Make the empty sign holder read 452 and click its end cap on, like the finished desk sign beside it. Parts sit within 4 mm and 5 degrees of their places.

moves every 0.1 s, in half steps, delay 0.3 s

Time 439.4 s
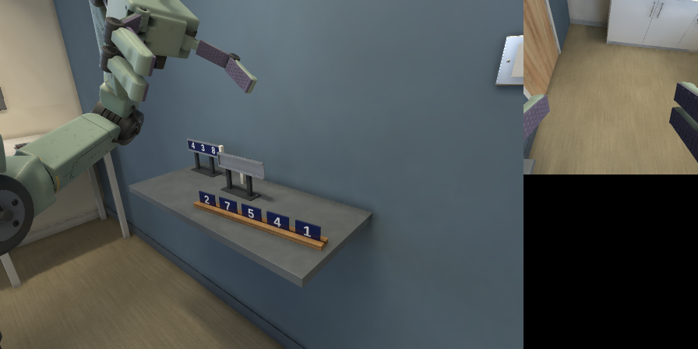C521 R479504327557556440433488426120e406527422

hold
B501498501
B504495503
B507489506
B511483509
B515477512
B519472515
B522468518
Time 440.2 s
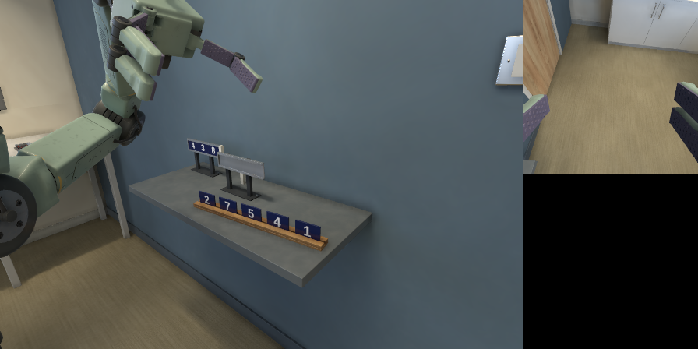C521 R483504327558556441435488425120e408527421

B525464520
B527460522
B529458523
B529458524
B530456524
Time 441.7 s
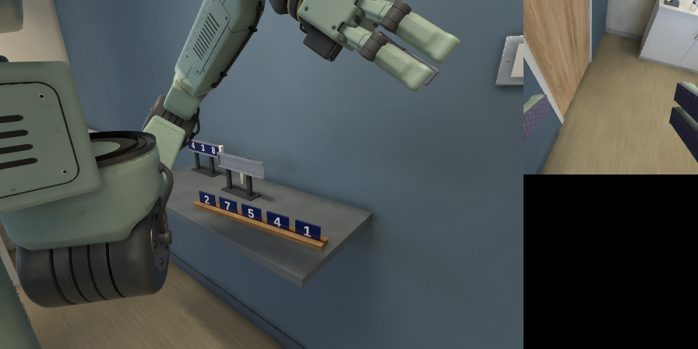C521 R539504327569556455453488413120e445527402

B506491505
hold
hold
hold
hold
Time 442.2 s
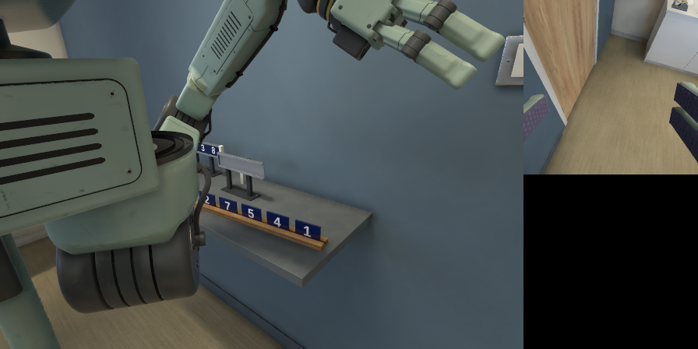C521 R546504328571556457455488411120e450527401

hold
R496508509500500500460
R490518520502500501460
R482534538504500506460
R476548550508502511460
R469558560513504519460
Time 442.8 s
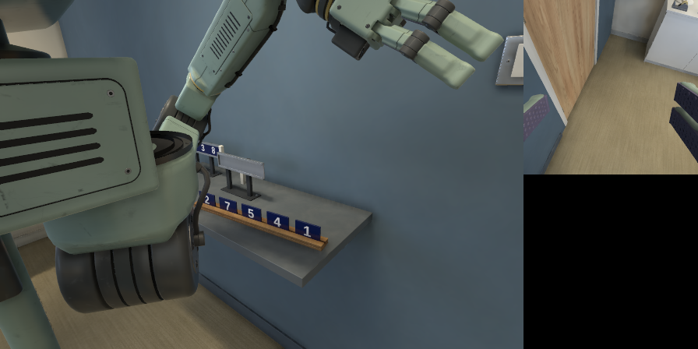C521 R545506330571556457455488411115e449529401

R467560564518504527460
R468560562523506535460
R469558560527506540460
R470556559529506541460
R470554559529506541468
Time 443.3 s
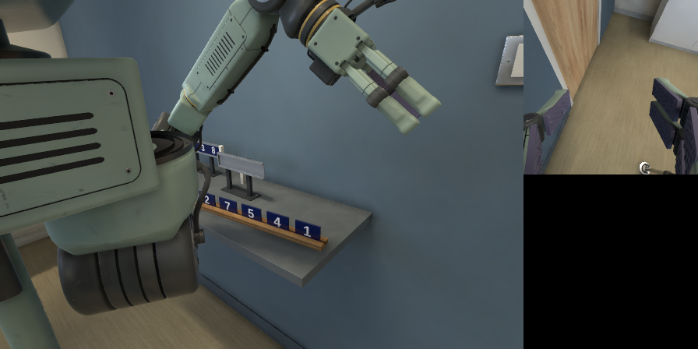C521 R537520344558573463454491412071e443534401

R469554560531506542500e502448492
R471552560529506541500e486428482
R470552559529506541500e477412474
R469554560529506541500e486418473
R469554560529506541500
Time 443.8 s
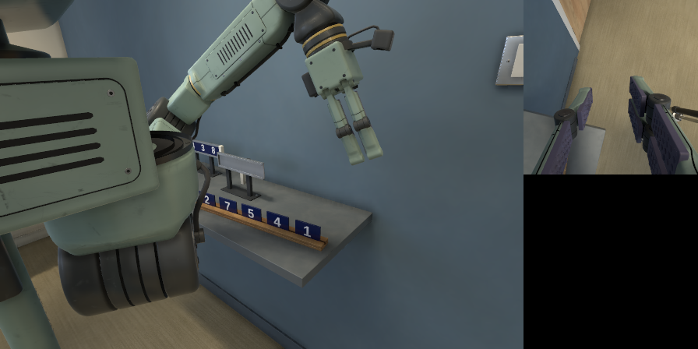C521 R529534359526595481451496413030e442523399

R469552560529506541500
R470550559530506539500
R470550559530506539500
R470552559530508539500
R470554563528508538500e531478495
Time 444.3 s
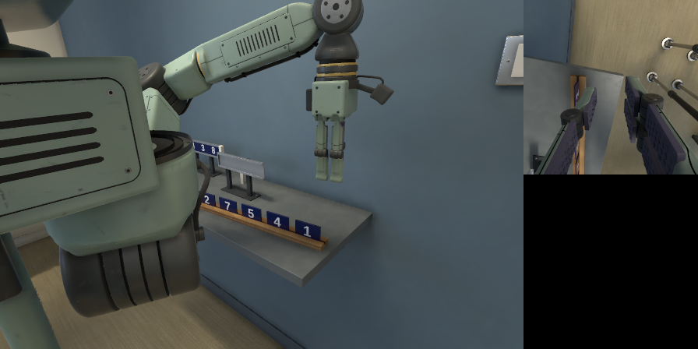C521 R521547375490599505447499415030e443509395

R469554565526506534500e520462485
R467556569522504528500e513468486
R469550565516504519500
R471544561510504511500
R476534550
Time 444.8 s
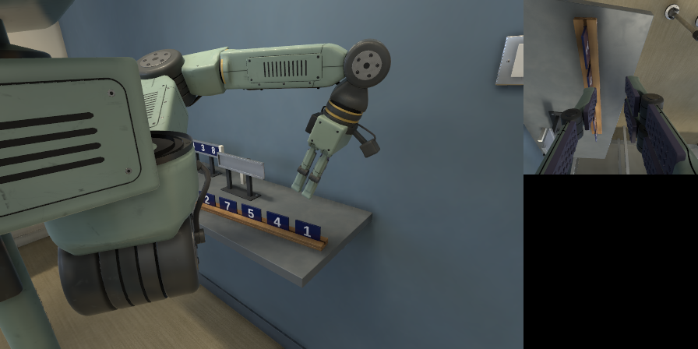C521 R514560389462589526443499418030e449502393

R486522533
R495510515
hold
R500500500
hold
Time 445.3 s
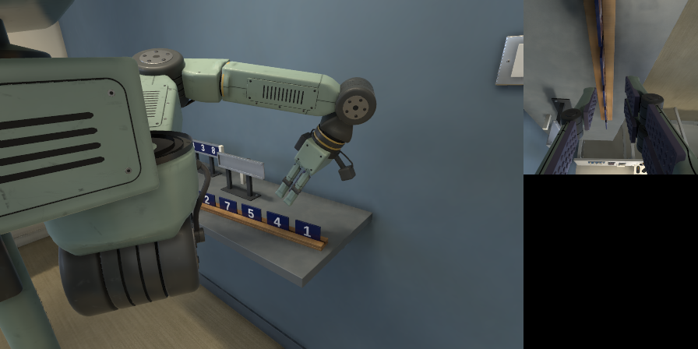C521 R507569402456584531441500419030e445505393

R500502500
R501510503
R504524506
R503546512499500502500
R501562516501500503490
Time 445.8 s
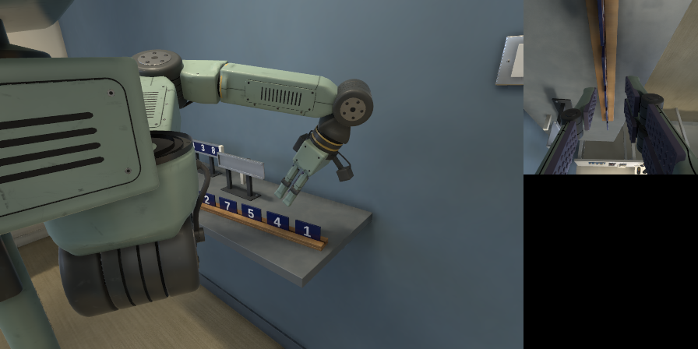C521 R507569402457584532441500419030e445505394

R494562517
R489556515
R489542510
R490530506
R494516504
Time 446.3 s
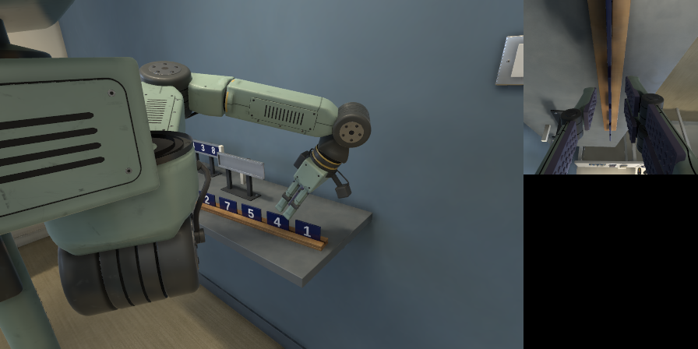C521 R507582406455584532441500419030e447512396

hold
R500500500
R500500500500500500480
hold
hold
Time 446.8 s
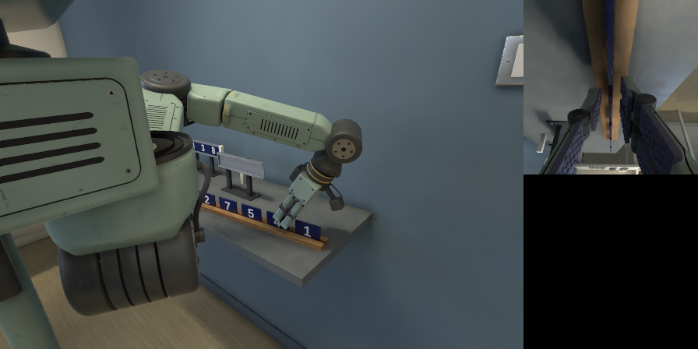C521 R505588407456584532441500419020e446513397

hold
hold
hold
hold
hold
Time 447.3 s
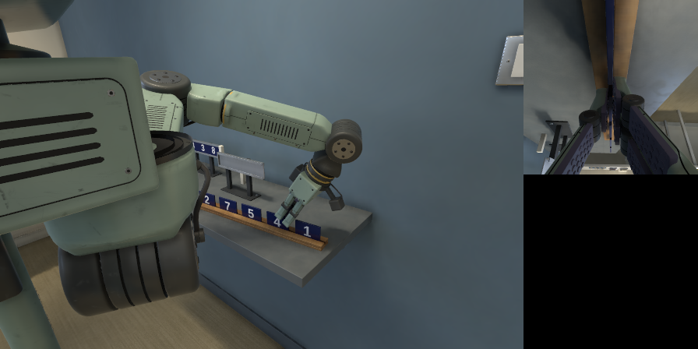C521 R505588407456584532441500419003e446513397

hold
hold
R500488500
R500472500
R500450500
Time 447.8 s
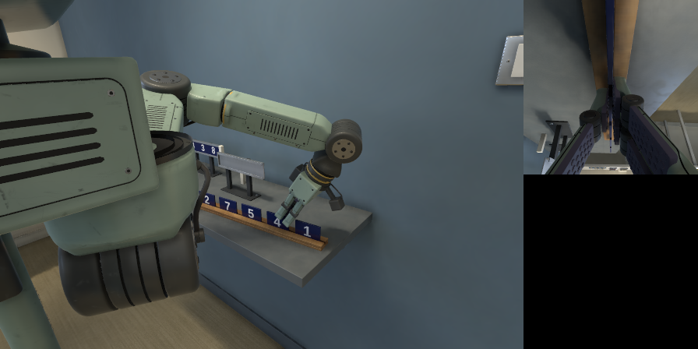C521 R505588407456584532441500419003e446513397

R500434500
R502426505500504500500
R502430514500506500500
R504448538500508500500
R507470563500508500500
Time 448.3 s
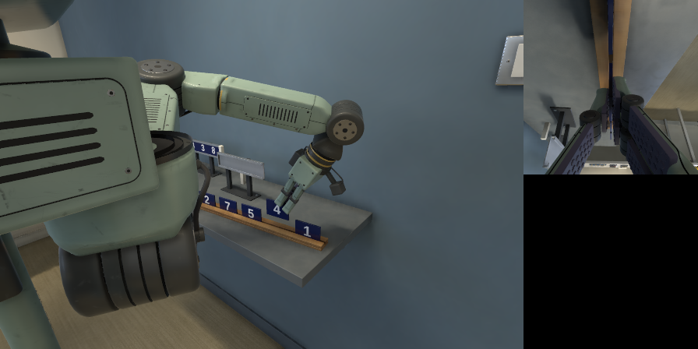C521 R505575407456584532440500420003e444507394

R512488586500508500500
R513498593500510500500
R511502587502510501500
R508502575
R499500557503504499500
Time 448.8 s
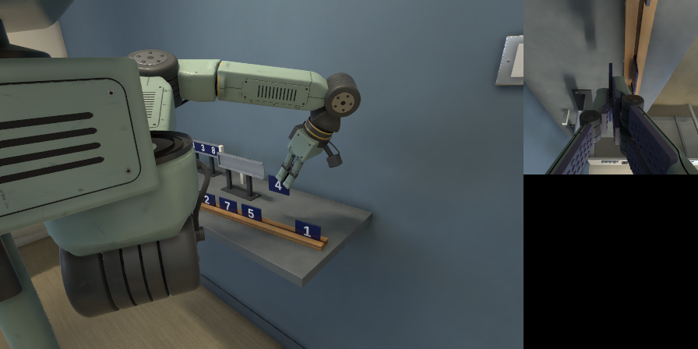C521 R508567424459584534435499424003e444505393

R489500541
R481502526
R482502520e485508499
R488500512e488508501
R495500506
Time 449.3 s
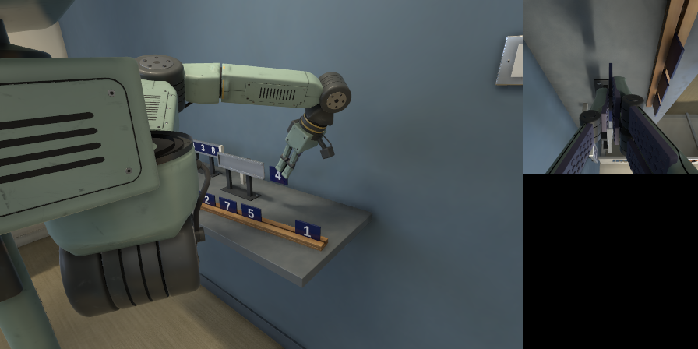C521 R506567437460584536433500426003e443507394

hold
hold
R500500500
hold
hold
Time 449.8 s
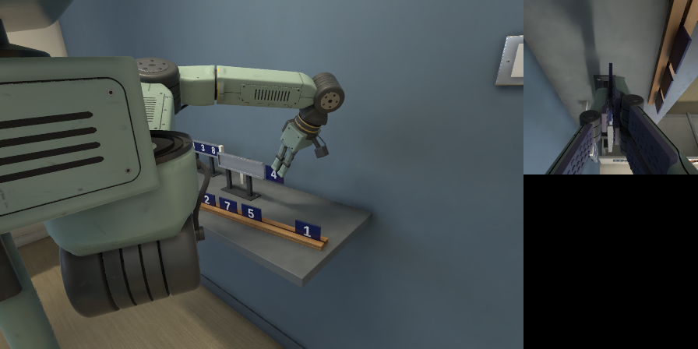C521 R505567439460584537432500426003e442508394

R495500502
R490500506499500502500
R488500512
R484500515
R481500517
R477500520
R479500521
